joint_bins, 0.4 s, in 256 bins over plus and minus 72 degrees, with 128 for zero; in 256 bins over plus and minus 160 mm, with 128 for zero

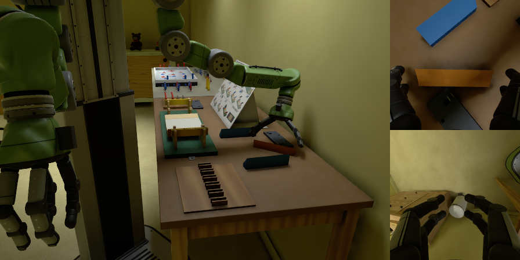R joints 25 -28 71 80 134 128 -27, 467 -377 994, 31 -15 -94, -67 67 -33, 37, tips 18 -27 147, 18 26 146, -18 26 146, -18 -27 147. L joints 55 5 51 27 66 -128 3, 375 471 815, 9 -46 -88, -98 -21 0, 126, tips 18 96 132, 18 -96 133, -18 -96 132, -18 96 132. Torso joints 758. Base. Camera 816 -457 1259, -63 68 -37, 73 68 0

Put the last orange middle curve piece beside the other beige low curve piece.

128 128 128 128 128 128 128 76 128 128 128 128 128 128 128 128 128 128 128 128 128 132 120 128 124 135 122 255 128 128 128 128 128 128 128 128 128 128 128 128 128 128 128 128
